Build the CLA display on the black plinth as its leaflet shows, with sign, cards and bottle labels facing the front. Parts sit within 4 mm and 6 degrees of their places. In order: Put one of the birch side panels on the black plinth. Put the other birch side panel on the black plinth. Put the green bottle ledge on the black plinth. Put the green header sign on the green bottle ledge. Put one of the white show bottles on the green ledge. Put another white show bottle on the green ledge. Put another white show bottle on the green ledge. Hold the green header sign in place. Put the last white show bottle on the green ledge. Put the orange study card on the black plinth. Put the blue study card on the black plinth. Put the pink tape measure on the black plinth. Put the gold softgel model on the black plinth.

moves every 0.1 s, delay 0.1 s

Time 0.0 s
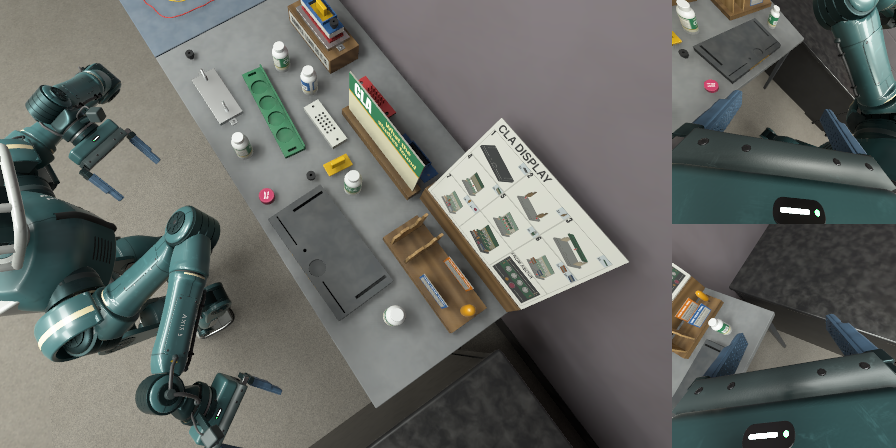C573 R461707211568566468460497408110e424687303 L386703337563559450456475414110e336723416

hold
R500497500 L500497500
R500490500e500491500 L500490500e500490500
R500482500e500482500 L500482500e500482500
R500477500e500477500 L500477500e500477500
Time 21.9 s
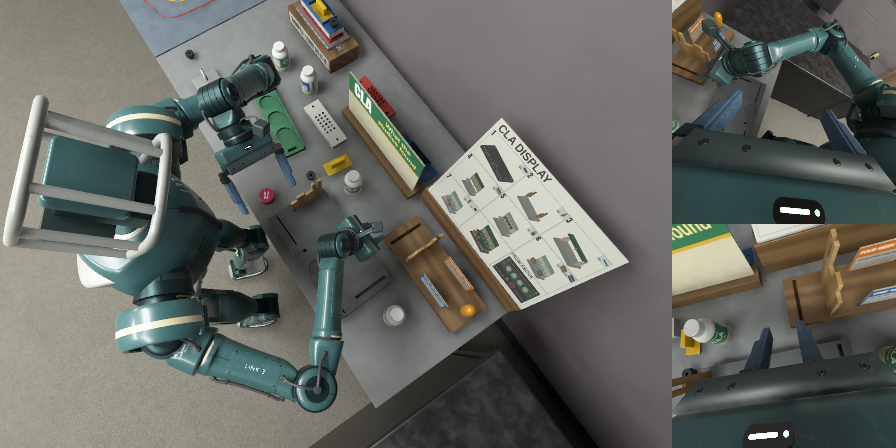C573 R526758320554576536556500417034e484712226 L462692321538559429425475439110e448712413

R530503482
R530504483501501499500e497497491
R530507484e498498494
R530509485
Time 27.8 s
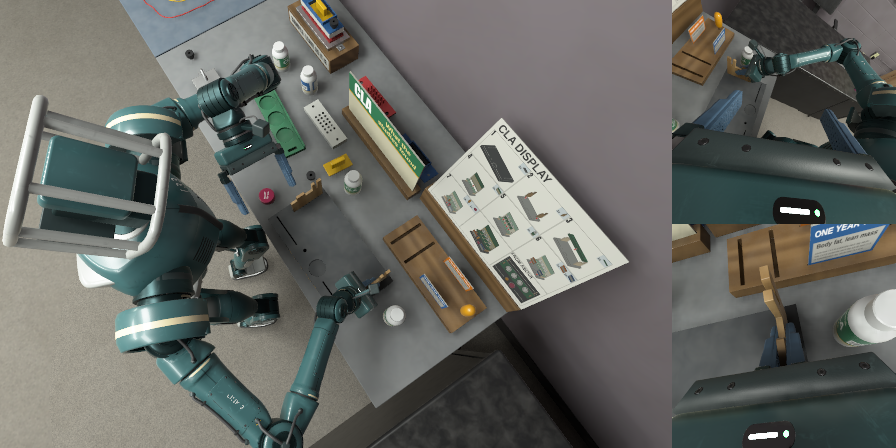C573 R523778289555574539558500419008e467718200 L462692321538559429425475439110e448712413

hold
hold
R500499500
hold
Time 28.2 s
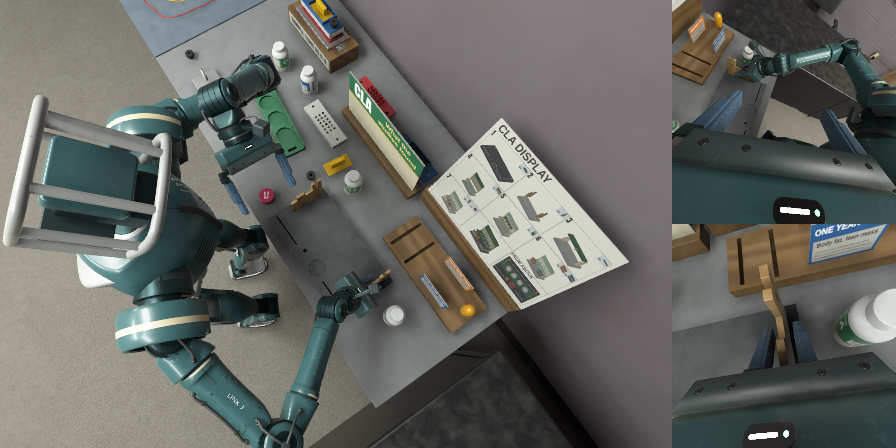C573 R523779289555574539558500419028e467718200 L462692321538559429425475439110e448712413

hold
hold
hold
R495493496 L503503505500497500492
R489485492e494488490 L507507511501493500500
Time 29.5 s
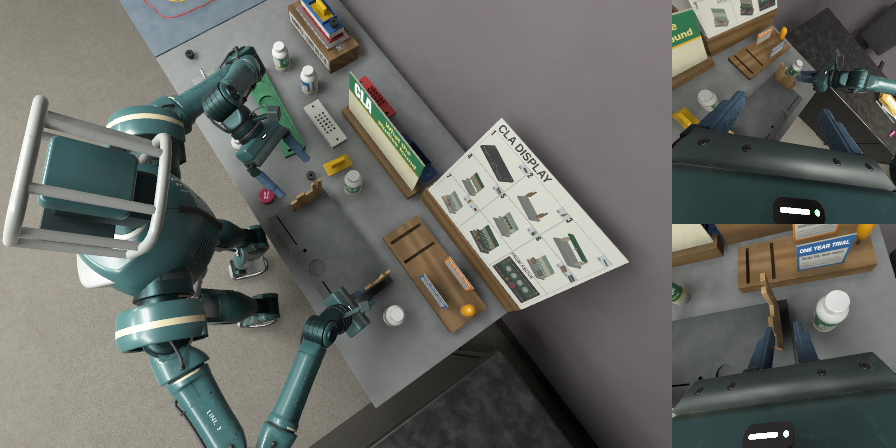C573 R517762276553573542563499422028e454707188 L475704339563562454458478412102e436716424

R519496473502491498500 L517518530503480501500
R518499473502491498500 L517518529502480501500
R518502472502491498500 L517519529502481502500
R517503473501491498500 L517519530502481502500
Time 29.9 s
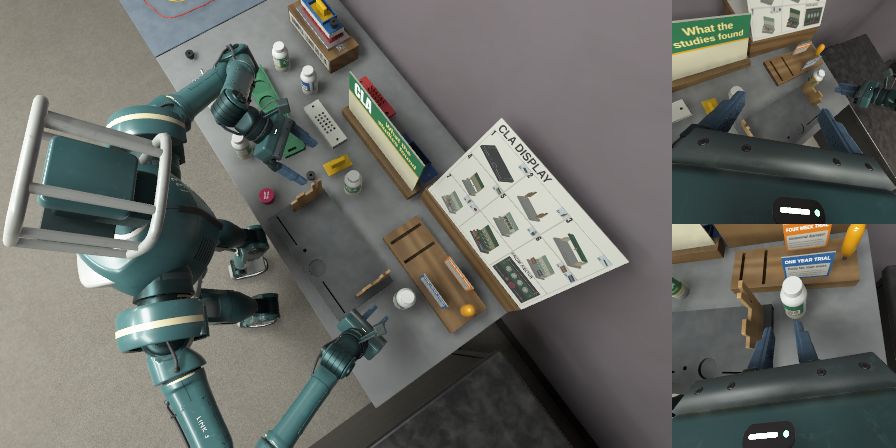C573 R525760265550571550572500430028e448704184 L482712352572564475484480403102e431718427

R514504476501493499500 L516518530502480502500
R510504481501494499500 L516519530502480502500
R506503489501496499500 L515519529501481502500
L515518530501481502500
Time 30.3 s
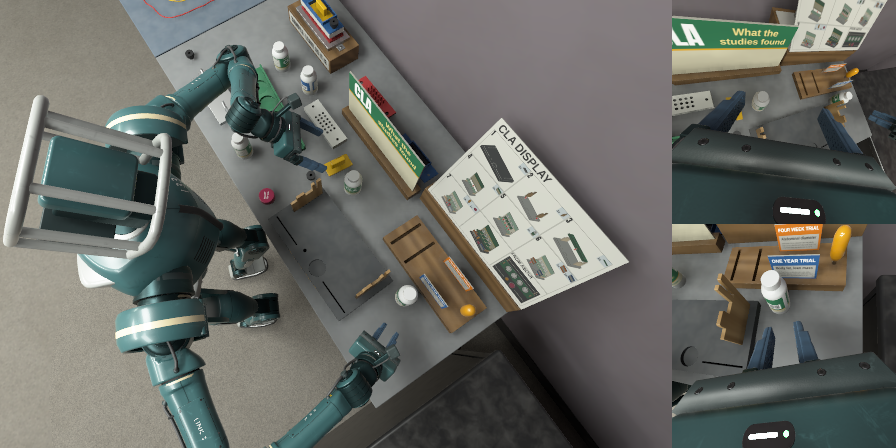C573 R531762255545569557578499438028e446704183 L489720364574567497512483402102e429720428

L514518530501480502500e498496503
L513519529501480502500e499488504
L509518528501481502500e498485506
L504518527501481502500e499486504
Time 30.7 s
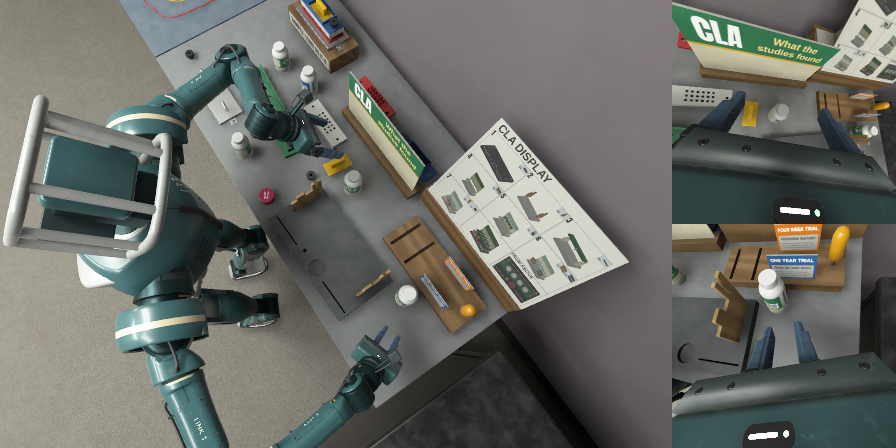C573 R531762254545568557579499439028e446704183 L495728376570569519539485409102e428719429

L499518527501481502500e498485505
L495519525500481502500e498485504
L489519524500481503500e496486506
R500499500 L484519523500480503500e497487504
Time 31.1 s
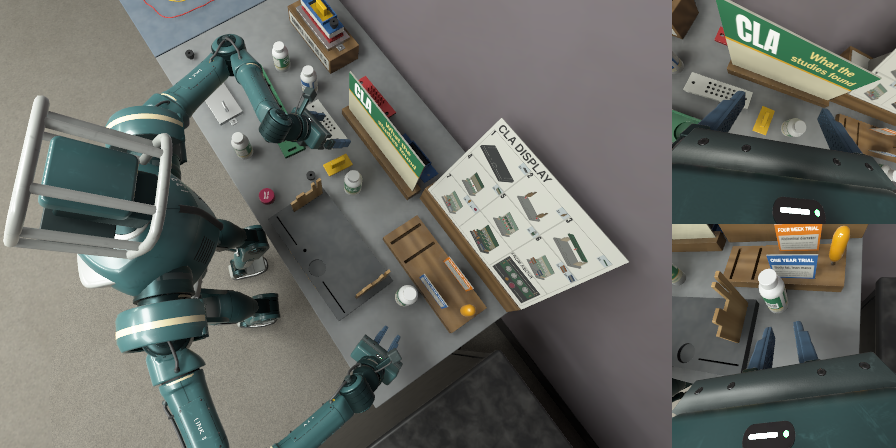C573 R531762254545569557579499439028e446704183 L496736387560570537563487423102e427713431

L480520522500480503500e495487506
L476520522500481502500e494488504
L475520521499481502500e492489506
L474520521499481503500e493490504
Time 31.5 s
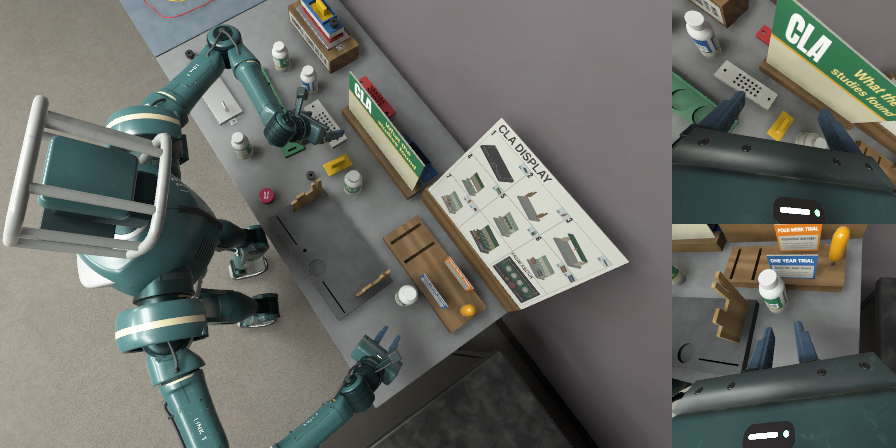C573 R531762254545569557579499439028e446704183 L488744397545572552582489444102e425708433

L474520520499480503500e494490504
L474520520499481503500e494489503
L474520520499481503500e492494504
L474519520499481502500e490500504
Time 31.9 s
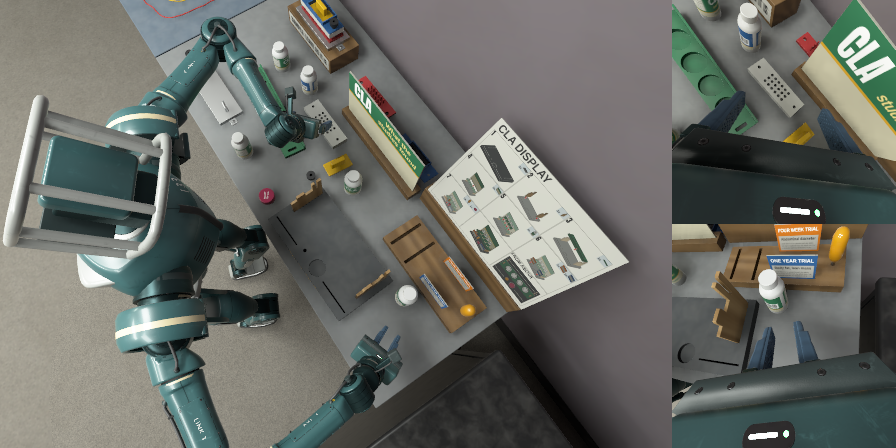C573 R531762254545569557579499439028e446704183 L477752406527574561595492469102e422704435

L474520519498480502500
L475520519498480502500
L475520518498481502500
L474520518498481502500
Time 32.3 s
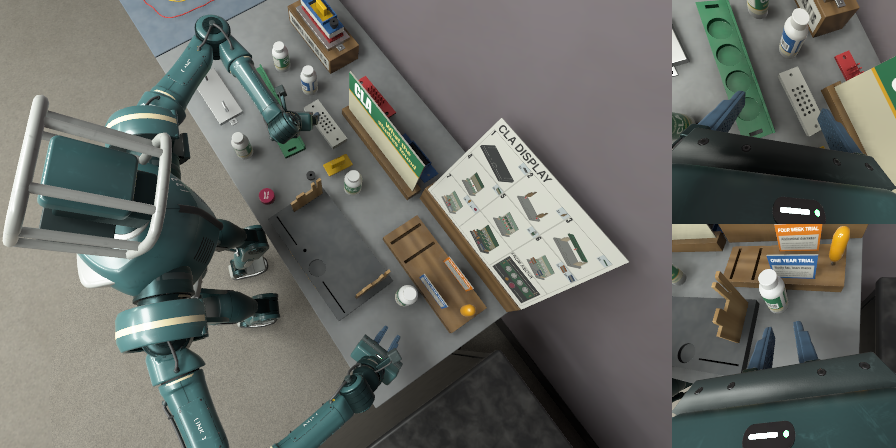C573 R531762254545569557579499439028e446704183 L467761414507576564600494496102e417705437

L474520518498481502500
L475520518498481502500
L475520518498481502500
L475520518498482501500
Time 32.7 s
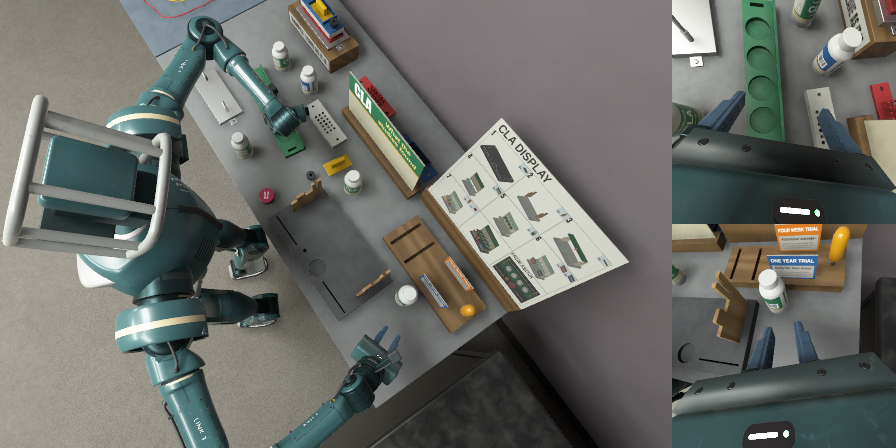C573 R531762254545569557579499439028e446704183 L456769422487578561597497524102e410708439

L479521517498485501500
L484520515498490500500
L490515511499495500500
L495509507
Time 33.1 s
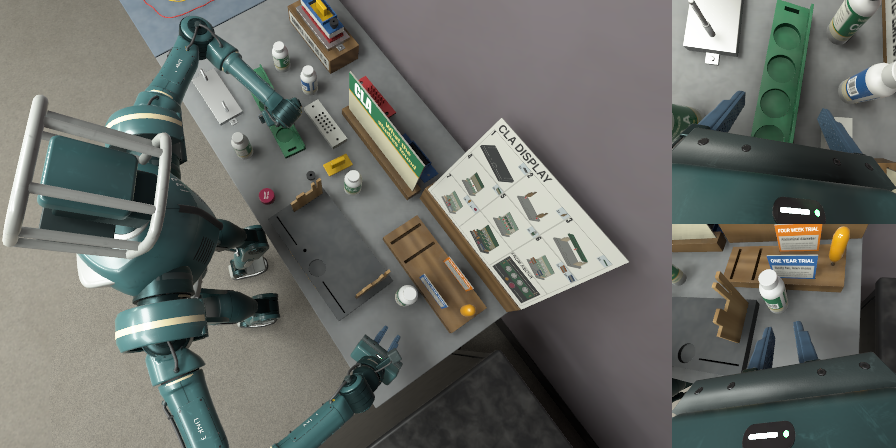C573 R531762254545569557579499439028e446704183 L447778429473579555590499544102e404709440

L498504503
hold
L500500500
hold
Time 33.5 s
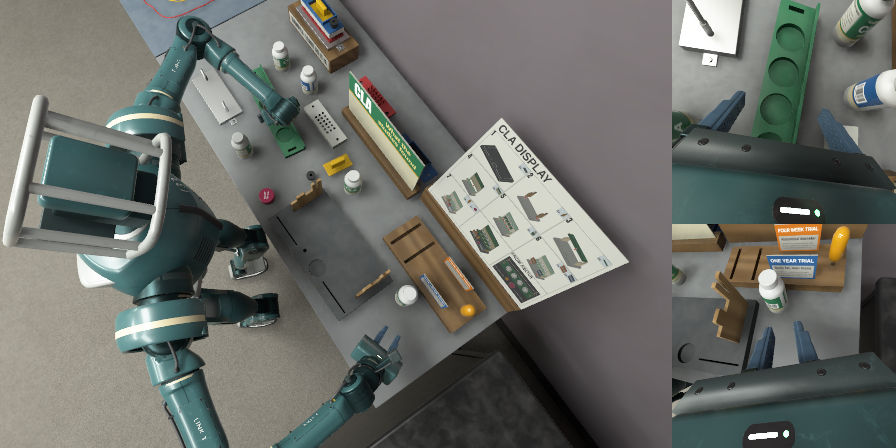C573 R531762254545569557579499439028e446704183 L446780431473579555589499545102e403709440

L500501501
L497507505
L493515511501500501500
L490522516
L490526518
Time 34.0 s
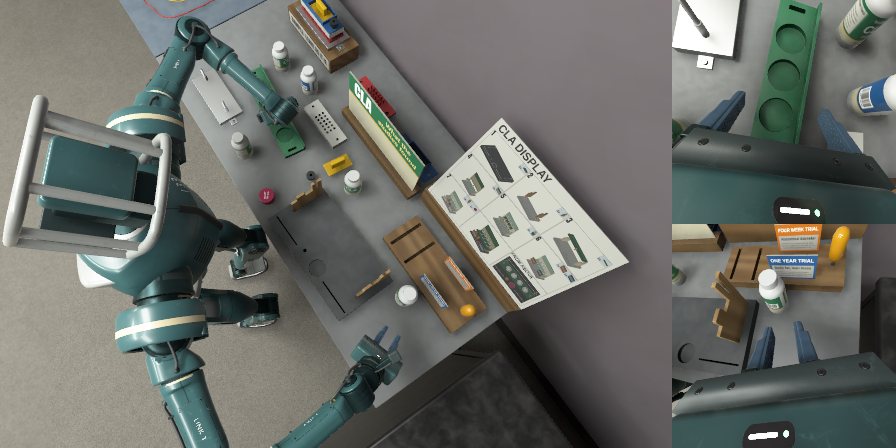C573 R531762254545569557579499439028e446704183 L444784434472579555589500545102e401710441

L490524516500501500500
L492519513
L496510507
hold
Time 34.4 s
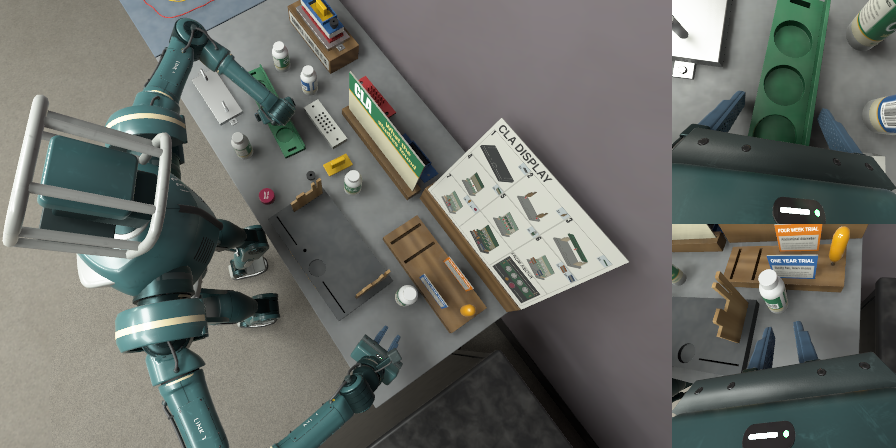C573 R531762254545569557579499439028e446704183 L440793440473578556590500544102e399712441

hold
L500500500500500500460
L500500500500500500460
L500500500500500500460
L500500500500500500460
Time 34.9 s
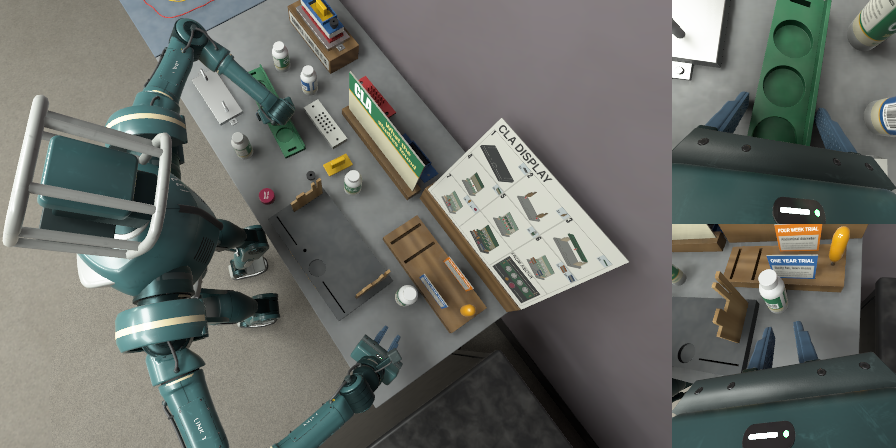C573 R531762254545569557579499439028e446704183 L440793441473578556590500544088e399712441

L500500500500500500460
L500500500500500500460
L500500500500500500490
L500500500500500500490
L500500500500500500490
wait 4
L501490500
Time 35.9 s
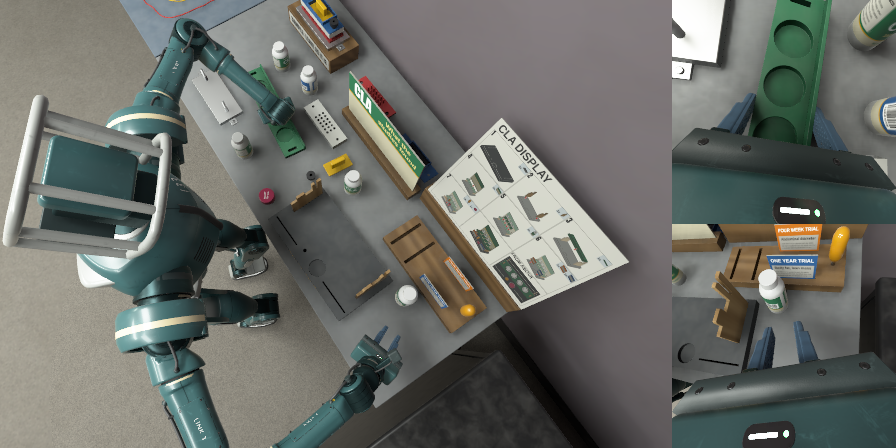C573 R531762254545569557579499439028e446704183 L440793441473578556590500544076e398712441

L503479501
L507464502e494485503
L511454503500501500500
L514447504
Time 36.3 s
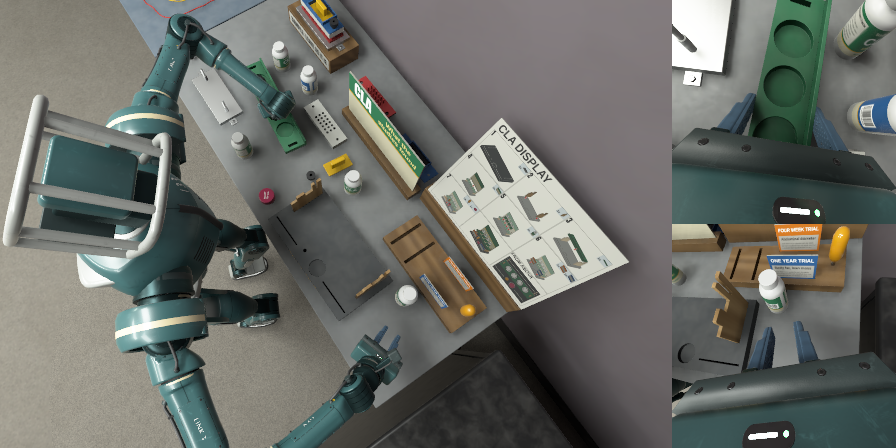C573 R531762254545569557579499439028e446704183 L442783441473579556590500544076e397709441

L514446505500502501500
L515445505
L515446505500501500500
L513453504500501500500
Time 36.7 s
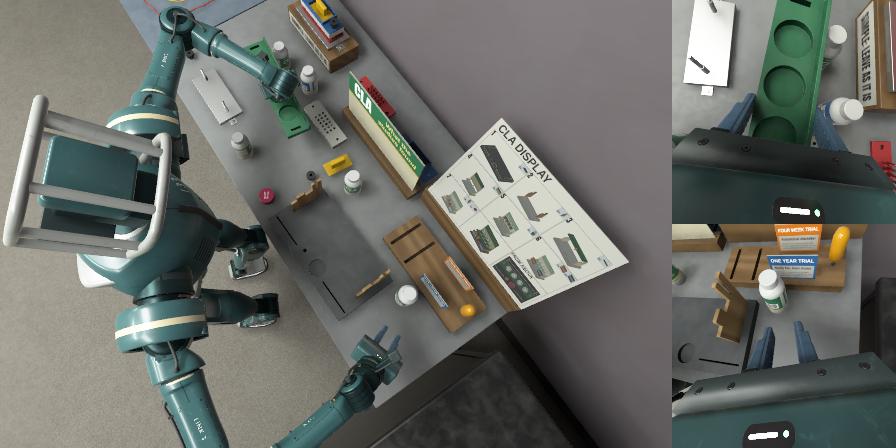C573 R531762254545569557579499439028e446704183 L449761443474579556591500542076e395703442

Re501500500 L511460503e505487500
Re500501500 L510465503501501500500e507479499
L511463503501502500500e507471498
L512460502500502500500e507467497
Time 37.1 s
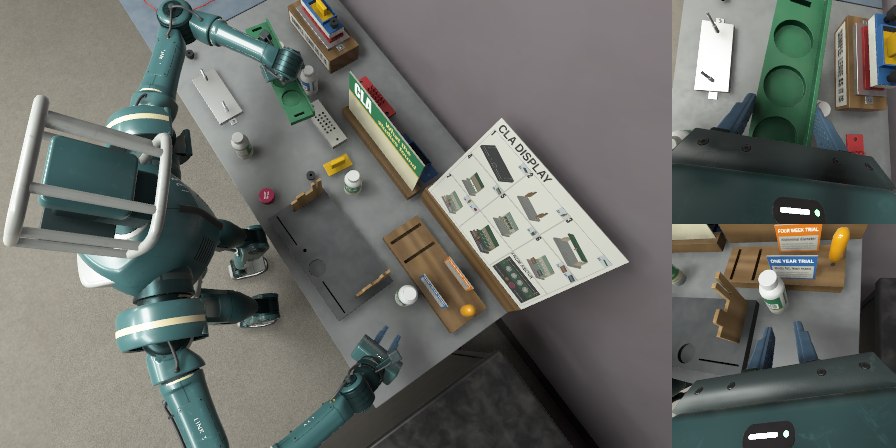C573 R531762254545569557579499439028e446704183 L453744444475578557591500541076e397698442

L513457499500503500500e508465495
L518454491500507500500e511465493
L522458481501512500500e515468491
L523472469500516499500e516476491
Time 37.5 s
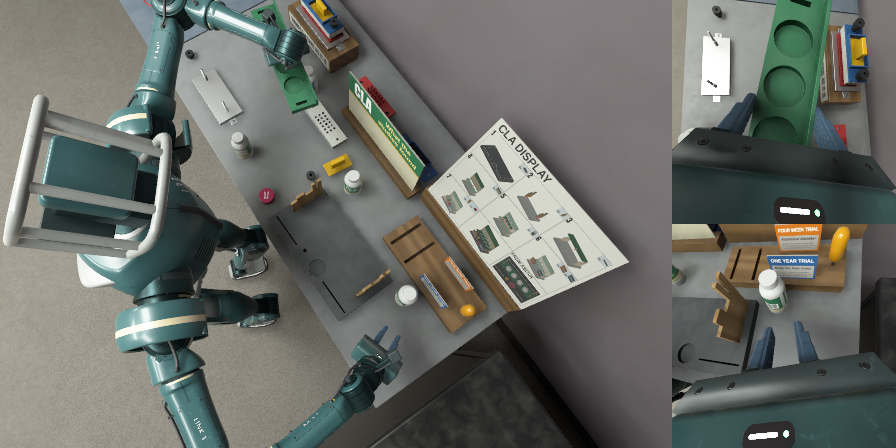C573 R531762254545569557579499439028e446704183 L460726442479579558594501534076e401684440

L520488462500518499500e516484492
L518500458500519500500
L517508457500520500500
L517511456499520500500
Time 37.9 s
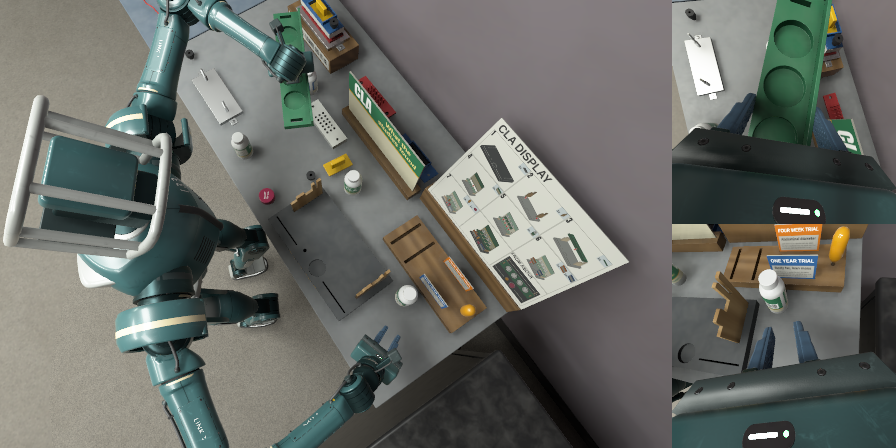C573 R531762254545569557579499439028e446705183 L468722426495578562600500508076e408676436

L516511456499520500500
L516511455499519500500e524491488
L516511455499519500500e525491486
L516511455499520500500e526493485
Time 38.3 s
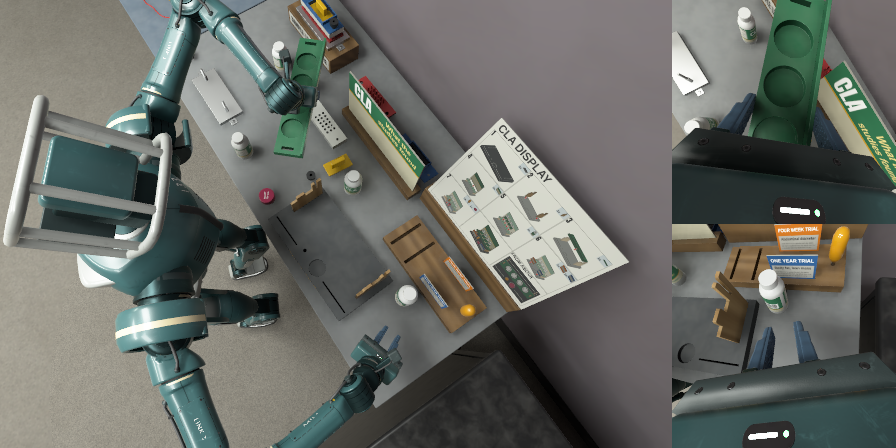C573 R531762254545569557579499439028e446705183 L474727408512579560598500480076e417673432

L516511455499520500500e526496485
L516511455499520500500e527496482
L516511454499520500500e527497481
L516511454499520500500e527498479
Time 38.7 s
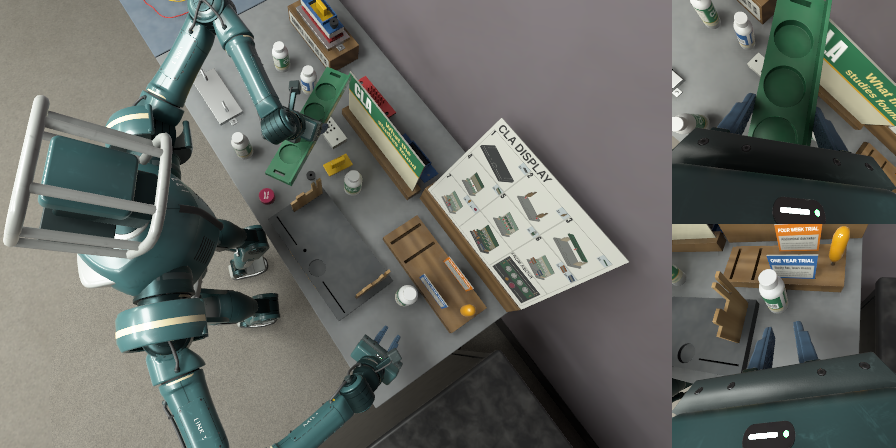C573 R531762254545569557579499439028e446705183 L481732389528580553588500452076e429671425

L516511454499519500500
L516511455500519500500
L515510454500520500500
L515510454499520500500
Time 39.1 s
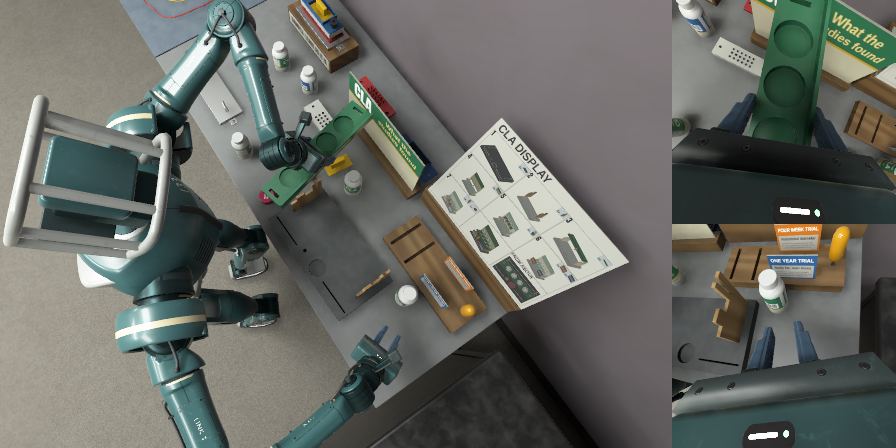C573 R531762254545569557579499439028e446704183 L487737369542580543571501430076e440671416

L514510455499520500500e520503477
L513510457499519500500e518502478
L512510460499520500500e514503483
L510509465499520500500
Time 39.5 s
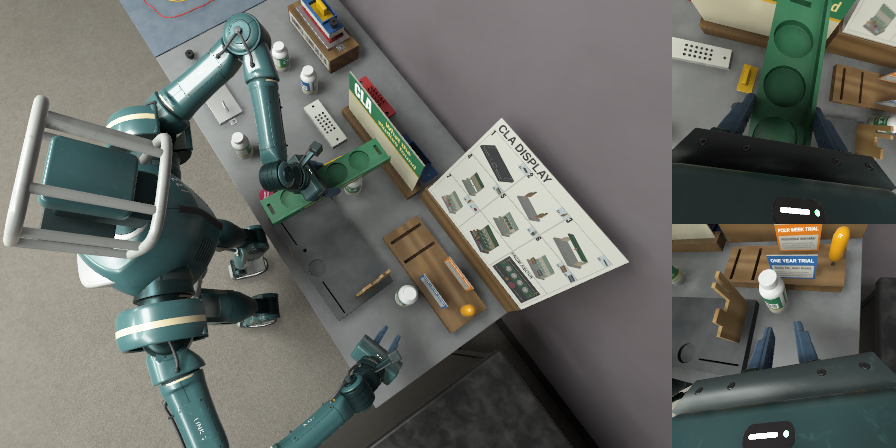C573 R531762254545569557579499439028e446705183 L492741351551581529549500413076e449672406

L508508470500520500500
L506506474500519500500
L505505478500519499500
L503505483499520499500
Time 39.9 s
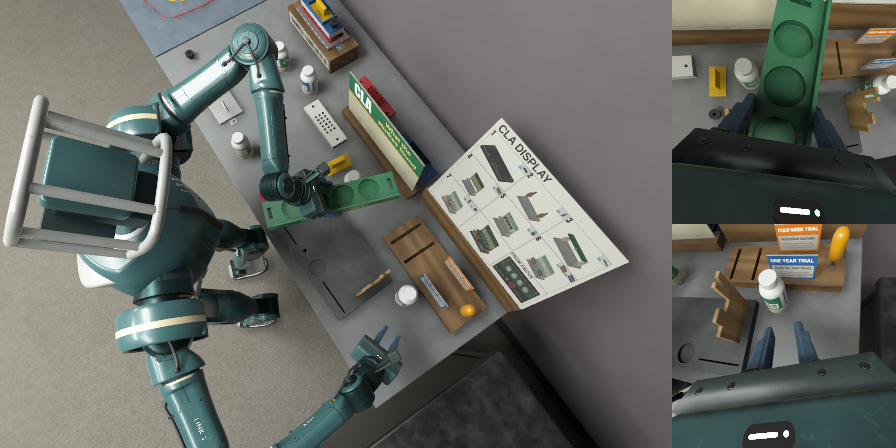C573 R531762254545569557579499439028e446704183 L495744338557581513522500402076e452674401

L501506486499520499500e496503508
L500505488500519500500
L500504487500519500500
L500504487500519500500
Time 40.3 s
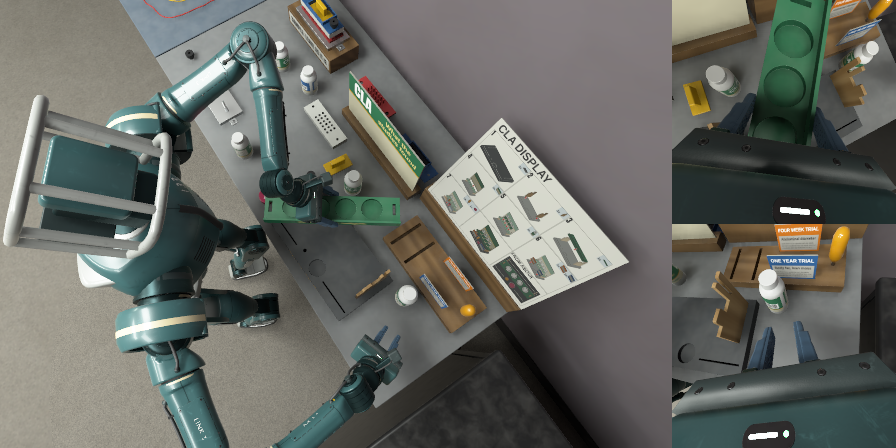C573 R531762254545569557579499439028e446705183 L496747332559581496493500400076e452676404

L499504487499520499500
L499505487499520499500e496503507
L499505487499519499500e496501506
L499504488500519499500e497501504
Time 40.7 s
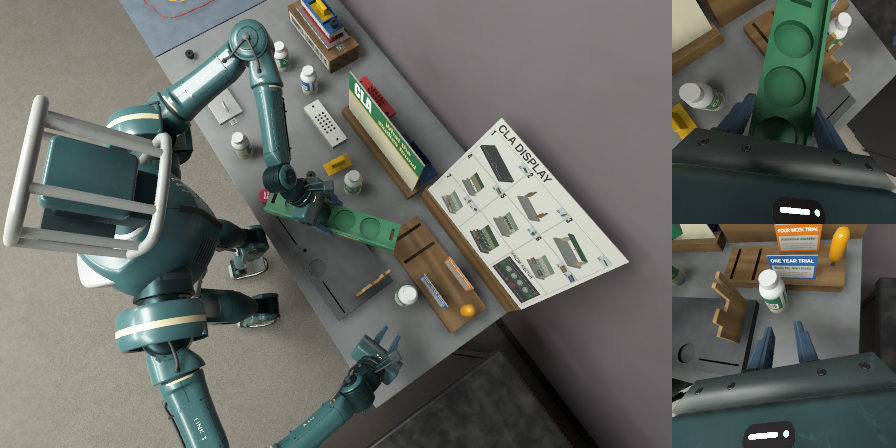C573 R531762254545569557579499439028e446704183 L495749327556580478465499406076e450678407

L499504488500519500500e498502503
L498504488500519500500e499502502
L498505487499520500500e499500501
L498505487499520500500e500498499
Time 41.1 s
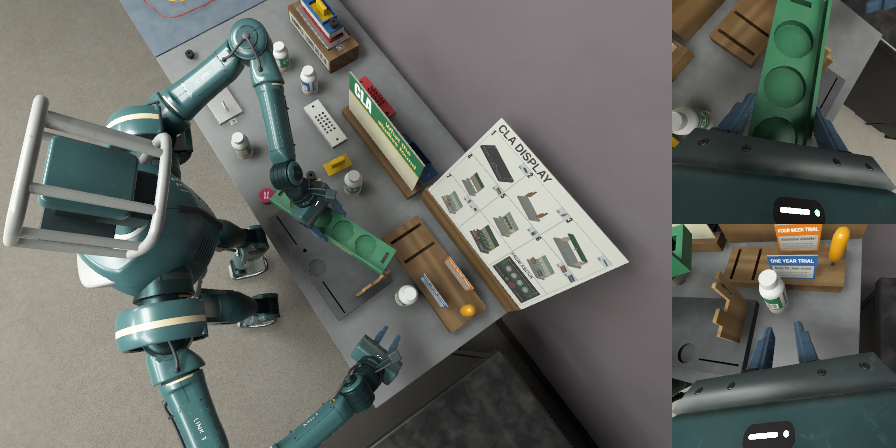C573 R531762254545569557579499439028e446704183 L494751322548580464440499420076e449679409

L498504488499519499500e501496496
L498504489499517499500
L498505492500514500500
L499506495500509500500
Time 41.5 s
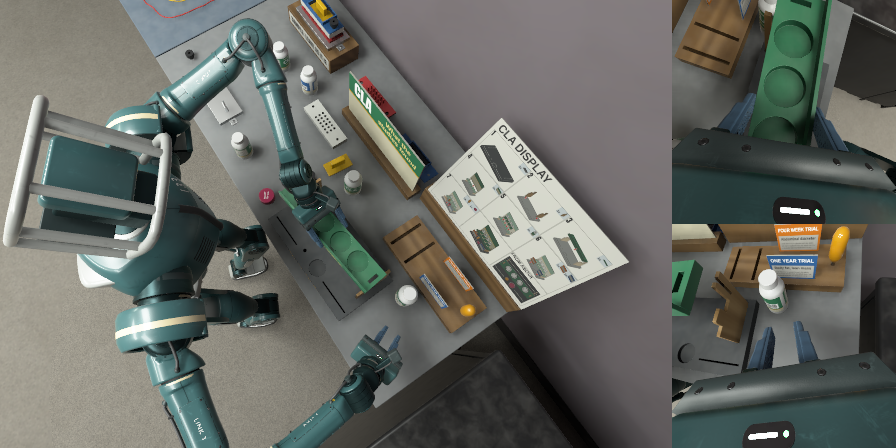C573 R531762254545569557579499439028e446704183 L494753317537579451421499438076e450678408

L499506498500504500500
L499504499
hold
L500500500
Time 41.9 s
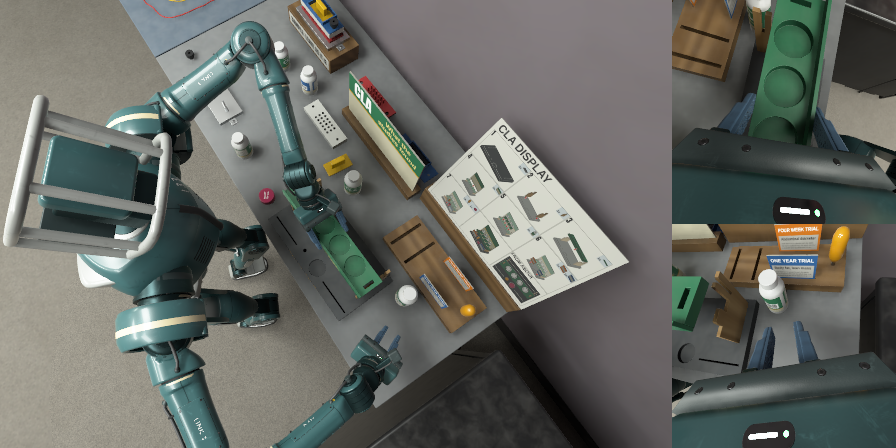C573 R531762254545569557579499439028e446704183 L493756316534579449418499443076e451678407

hold
L500502500500500499500
L501507500500500498500
L501513501501500498500
L501517501
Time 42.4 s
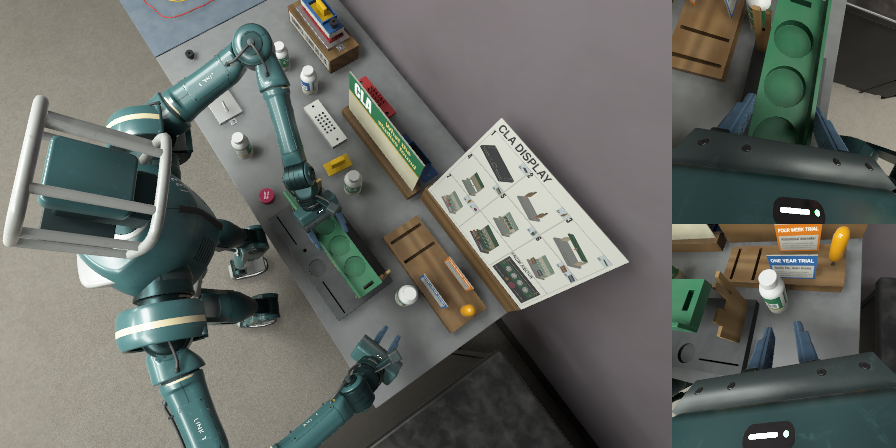C573 R531762254545569557579499439028e446704183 L494758316535578449418500443076e451680407

L500518500500500499500
L500517500e504515498
L500515501e503511498
L500513500
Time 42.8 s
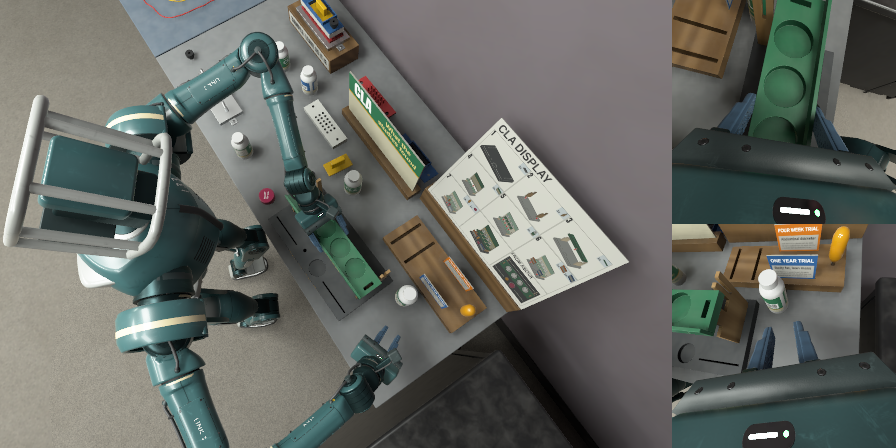C573 R531762254545569557579499439028e446704183 L494765316536578449418501443076e453686407

L500511500
L500510500
L500508501
L500505501
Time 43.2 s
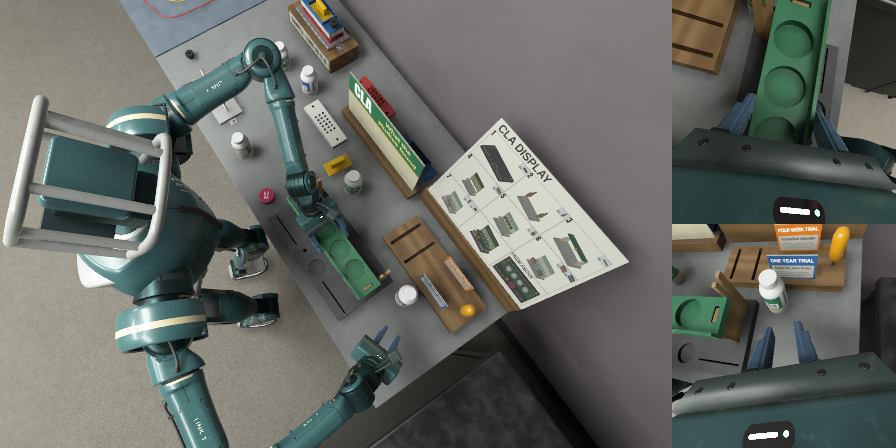C573 R531762254545569557579499439028e446704183 L494770316536578449418501443076e453690407

hold
hold
L500500500500500500520
hold
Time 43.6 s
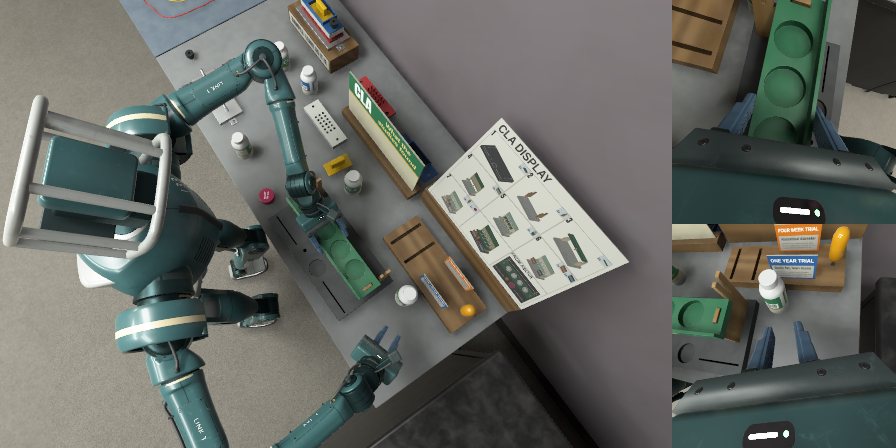C573 R531762254545569557579499439028e446704183 L494771316536578449418501443076e454691407

hold
hold
hold
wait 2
L496492505
